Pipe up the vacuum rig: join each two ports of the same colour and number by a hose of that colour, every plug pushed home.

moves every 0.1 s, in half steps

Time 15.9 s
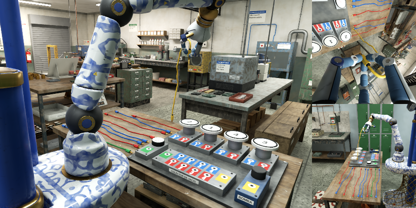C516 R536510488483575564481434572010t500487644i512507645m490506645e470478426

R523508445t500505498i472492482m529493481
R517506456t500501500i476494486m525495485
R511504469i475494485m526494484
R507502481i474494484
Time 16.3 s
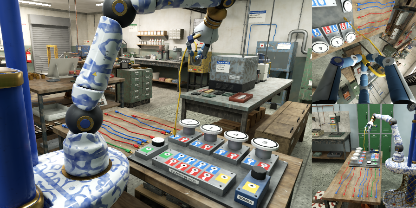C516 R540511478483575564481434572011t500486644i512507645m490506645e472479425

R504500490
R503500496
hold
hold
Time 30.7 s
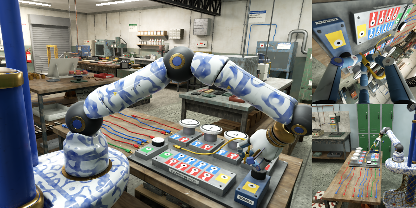C516 R577591414484574565483433572010t500486644i512507645m490506645e517517405

R526558464
R515542480m532492477
R507526493t500503499i471493481m529494480
R504512501t500501500i476495486m524496486
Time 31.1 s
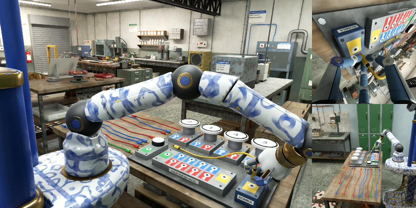C516 R581600409484574565483433572010t500486644i512507645m490506645e521526401

R502502500m524495485
Ri475494484m526494483
hold
hold
hold
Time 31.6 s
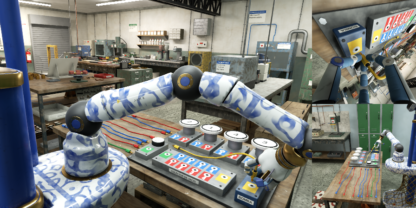C516 R581601409485575565483433573011t500485645i512507645m490506645e521526401

R500502502494502497500
R499504504489502494500
R499504504485500493500
R500506502485500495500
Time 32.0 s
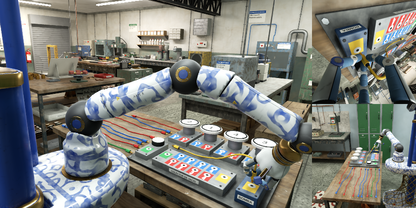C516 R581602409488580559481440578011t500485645i512507645m490506645e520523404

R500510502488500496500
R500512502492500497500
R498512502
R500512502
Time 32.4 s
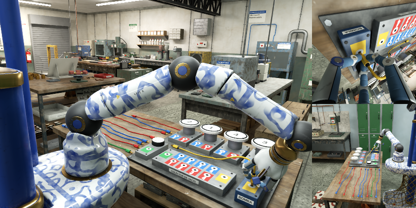C516 R581605410490583555480444580011t500485645i512507645m490506645e519521406

R500510500498500500500
R500508500
hold
Rt500504498i472492482m528493481
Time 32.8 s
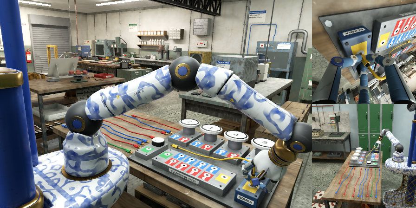C516 R581606410490583554480445581011t500486645i512507645m490506645e520521407

Rt500506497i470491479m531491478
Rt500508496i468489477m533490475
Rm532490476
Rt500507497i470491479m530492478
R500504500494500499500t500517491i460483463m540484461
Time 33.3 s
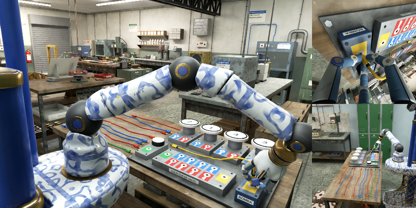C516 R581606410490584554480445581010t500487644i512507644m490506645e520521407

R500510502482500497500t500519489i459482459m542482457
R499514504472500495500i458481458m542482456
R499516506468500495500t500518489m542483457
R499518504471500493500i459482460m541484460
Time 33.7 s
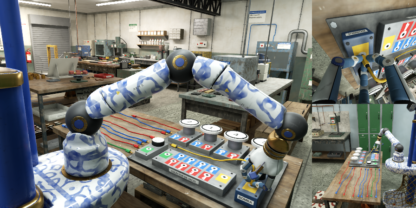C516 R581607410493592538478462590008t500488643i511508644m490506644e518516414

R498520502471500493500i460482462m541484461
R498524502476502496500t500517490i461482464
R500526500t500524482i465477467m537478464
R500528500496500501500
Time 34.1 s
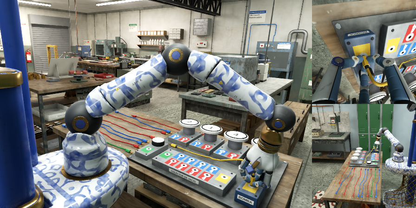C516 R581608410497596527477473594007t500490642i509509643m490506644e515513421

hold
R498526500
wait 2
R500528500
R500532500e511516510
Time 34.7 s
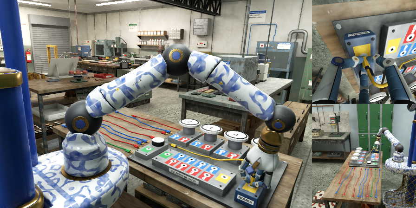C516 R581608410497596526477474594007t500491641i509510643m490506644e516513421

R498534500e511516510
Re507512505
hold
hold
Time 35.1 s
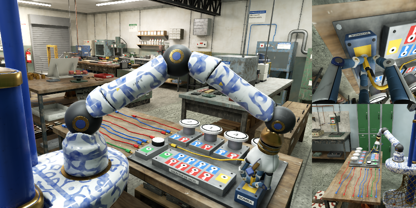C516 R581609410497596526477474594007t500492640i508511643m489506644e516514422

R500532502t500520486i467474467
R500534502
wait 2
R500514502t500515491i473480478m531482475
R500496502497500504500t500505497i490492494m512493493
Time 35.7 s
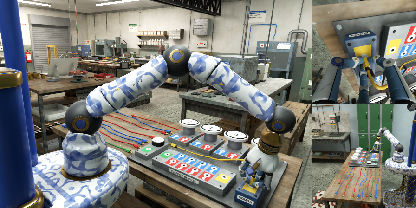C516 R581609410496596526477474594007t500491640i508511643m489505645e516514421

R500486502492500501500t500500499i499500500m501500500
R500478502486502498500t500500499i500501500m500501500
R498474502482502497500
R500472502480500497500i499500499
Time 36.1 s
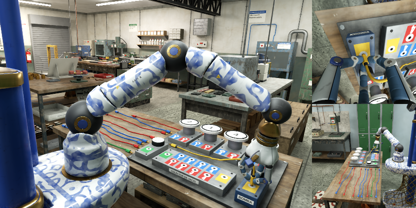C516 R581605410497599516478484596012t500489640i510513644m487507646e513510425

R498474502482500497500
R498476502484500497500t500491506i503495501m503499499
R498484502490500498500t500497503i496490497m511495494
R500494500t500504499i488487492m517491489
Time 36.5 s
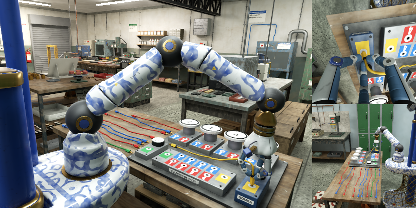C516 R581601410499600507477493597008t500485644i510507644m491504644e510507430

R500498500t500512494i484488489m519490488
Rt500498503i506504503m496504503
Rt500493504i503504503m498505502
Rt500500501i494499498m507499497
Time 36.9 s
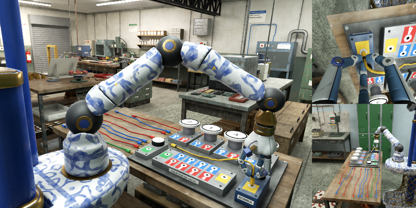C516 R581600410499600507477493597011t500485645i512507645m490505645e510507431

Rt500510495i484491491m516492491
R500502500t500514493i481489488m518490488
R500506500t500497503i504504503m496504503
R500512500t500499501i497500499m503501499
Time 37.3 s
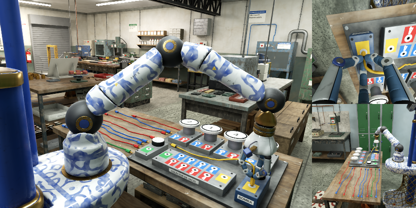C516 R581601410499600507477493597005t500489644i510504645m492503644e510507431

R500516500t500505497i489496494m511496494
R500518500t500512494i482491489m517491489
R500522500t500510495i484492491m515492491
R500526500t500510495i483492490m516492490
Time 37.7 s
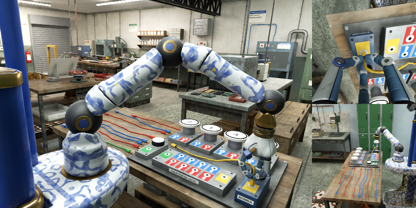C516 R581602410500600507477493597003t500490644i510504644m493503643e511508430

R500530500t500510495i482492490m517492490
R500532502t500511494i481491489m517491489
R498530500
hold
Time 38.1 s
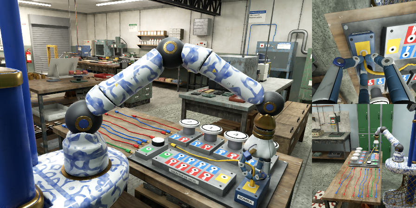C516 R581603410500600507477493597002t500491643i510505644m493503644e511508430

hold
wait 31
R500504498i482491489m517491489
R498506498t500504497i488494493m510495493
R498502498t500495501i499501499m498502499
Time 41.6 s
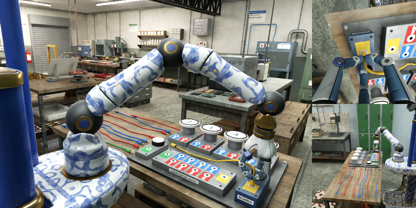C516 R581603410499600507477493597002t500491643i510504644m493503644e511508430

R496496497t500488503i508506502m489507502
R499488496t500487504i509507503m487509503
R501480496i509506503m488507503
R504470488498500502500m495503502
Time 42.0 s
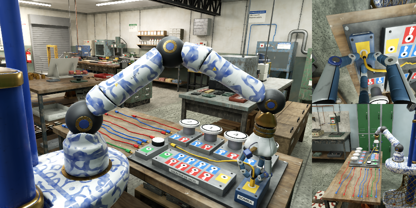C516 R581601410499600507477493597026t500478647i518510646m482510646e510507430

R505458481t500498500m497501500
R504442476500500502500t500494500i505503500m495503500
R497428481500502502500
R480424509500516502500
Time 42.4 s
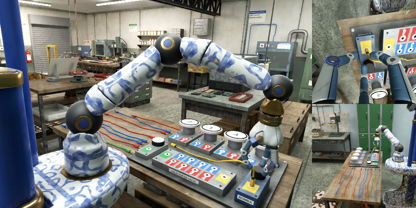C516 R581589405498600506478493597037t500473647i523513647m477513647e509504427

R467426543498532500500
R457438564496542501500e444456546
R456452572498548502500e445464550
R459468574497550504500
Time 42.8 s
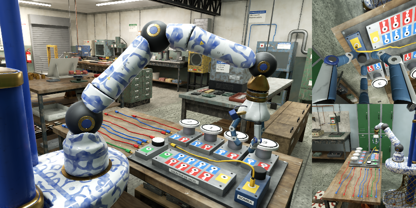C516 R573576417500600505506495600040t500472647i524514647m475514647e497495435

R459480574497550504500
R462494571497550504500
R462502569497552504500
R465510567497552504500
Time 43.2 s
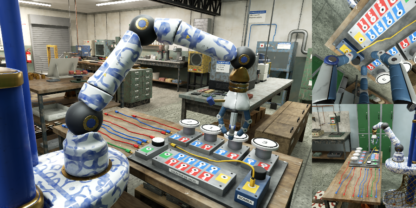C516 R565573432500600503542497591040t500472647i524514647m475514647e488491443

R467514566497552504500
R468518562497552506500
R470522560497552506500e479508541
R470526558497552504500e481510543
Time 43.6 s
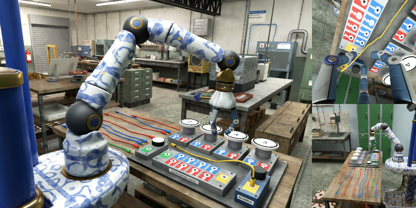C516 R558577445498600501573501568040t500472647i524514647m475514647e482491451

R473526556497552504500t500504500i497498500m503499500
R471528554499554504500t500506500i495497500m504497500
R471530554499554504500m504497500
R471530554499552506500t500504498i495497498m505497498
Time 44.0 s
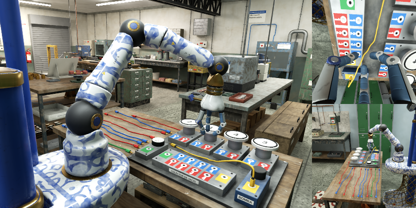C516 R552583457496600501594503535032t500477647i520512647m479512647e478493459

R471530554499552506500t500511495i487492494m513493494
R471532554499552504500t500500499i499500500m501500500e481522540
R469534554499552504500t500497502i503502502
R469534556499552504500
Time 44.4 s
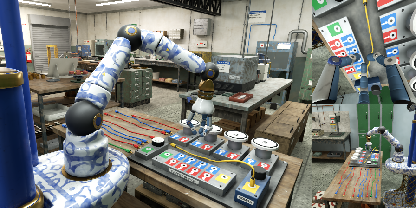C516 R546590469494600502600507498023t500480645i516509645m483510645e474498467

R471536554499552504500
R469538556499552504500
R466538559499552504500
R464540561502550502500
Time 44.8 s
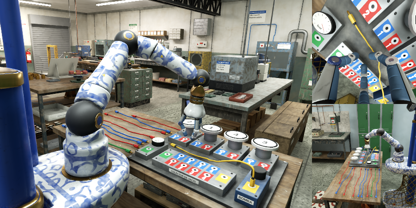C516 R540598481492600504591509461028t500478647i519511647m481511646e470502474

R461542563502550502500e470526538
R459544564502548502500e465528539
R458546568502544502500
R462544559502536502500
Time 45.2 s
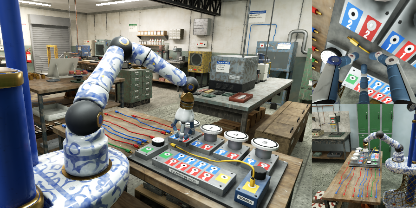C516 R531607495493599508572511432028t500478647i519511647m481511646e463508482

R468540547502526500500
R478532533502514500500
R487522518
R495510507
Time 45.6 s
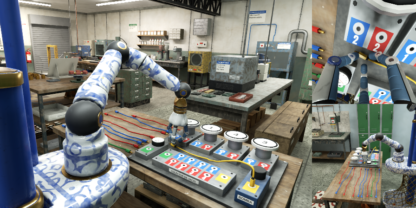C516 R526614503493599509563511423028t500478647i519511647m481511646e460512486

hold
hold
hold
R498504500500498500500
R494508499500496500500
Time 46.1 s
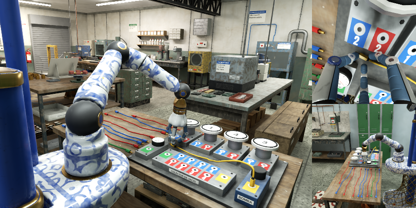C516 R526615503493599509564512424028t500478647i519511647m481511646e460512486

R492512499500492500500
R492514499500490500500
R496516501
R498518502498496502500i503500500
